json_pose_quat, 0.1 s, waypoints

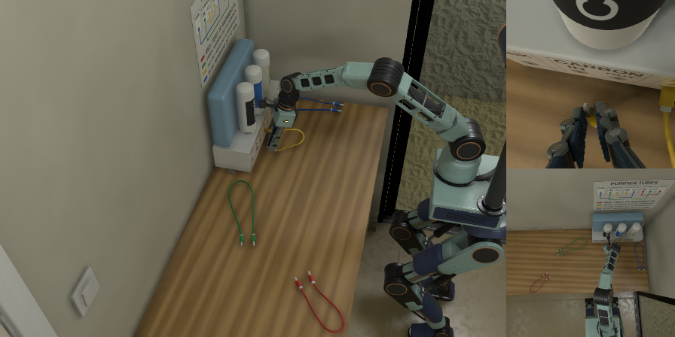R 682 -36 50, 27 11 -96, 41 -91 1, 13. Base. Camera 265 1442 1472, 23 -67 -71, -96 -26 -6
{"arm": {"position": [0.682, -0.036, 0.050], "rotation": [0.026, -0.967, -0.210, -0.145], "gripper": 0.013}, "base": [0.000, 0.000, 0.000]}

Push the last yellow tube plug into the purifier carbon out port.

{"arm": {"position": [0.674, -0.025, 0.035], "rotation": [0.033, -0.942, -0.317, -0.103], "gripper": 0.000}}
